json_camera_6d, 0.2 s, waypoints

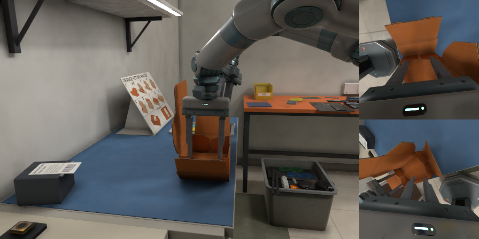R 154 -45 1060, -21 93 -30, 71 35 60, 30. L 74 100 840, 0 97 23, -98 -4 18, 76. Base. Camera 374, -2 -97 -23
{"right": {"position": [0.154, -0.045, 1.060], "rotation": [-0.668, 0.084, 0.740, 0.714, 0.352, 0.605], "gripper": 0.030}, "left": {"position": [0.074, 0.100, 0.840], "rotation": [-0.182, 0.226, -0.957, -0.983, -0.044, 0.177], "gripper": 0.076}, "base": [0.000, 0.000, 0.000]}

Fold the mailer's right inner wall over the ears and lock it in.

{"right": {"position": [0.143, -0.046, 1.138], "rotation": [-0.913, -0.145, 0.382, 0.303, 0.386, 0.871], "gripper": 0.030}, "left": {"position": [0.073, 0.117, 0.843], "rotation": [-0.192, 0.226, -0.955, -0.981, -0.025, 0.191], "gripper": 0.077}, "base": [0.001, 0.000, 0.000]}
